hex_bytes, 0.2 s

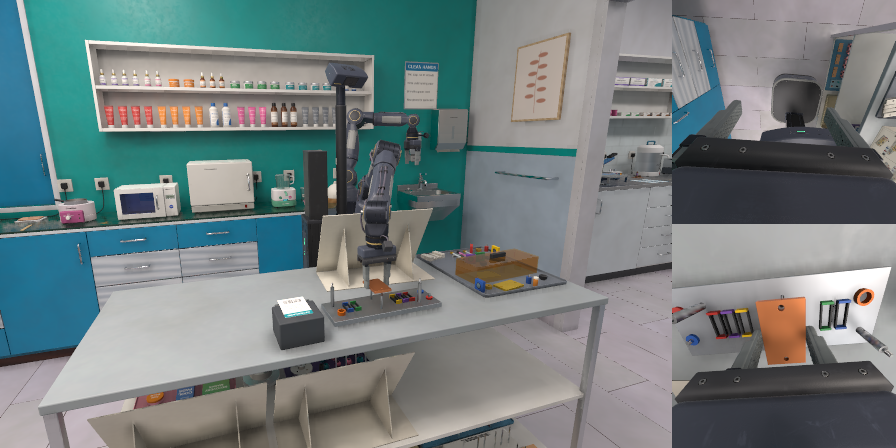R 120 449 1081, 0 100 -1, -94 0 -33, 56. L 417 152 2079, 0 100 0, 26 0 -97, 110. Base. Camera 537, 0 23 97, 100 1 0

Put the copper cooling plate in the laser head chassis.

8047FF8278008008008E8800800800800800800000800800800
